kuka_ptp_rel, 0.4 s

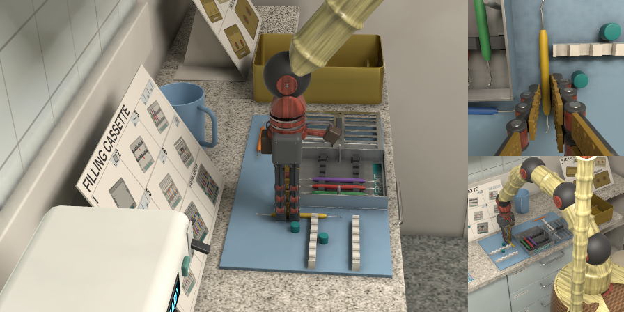R joints 11 46 27 68 0 40 2, 709 -127 29, 0 0 -100, 23 97 0, 13. Torso joints 387. Camera 934 1060 884, -9 -85 -52, -99 13 -4

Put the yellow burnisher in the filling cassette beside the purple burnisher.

PTP_REL {A1 -0.01, A2 -1.65, A3 1.05, A4 2.03, A5 0.02, A6 -1.45, A7 -0.01}
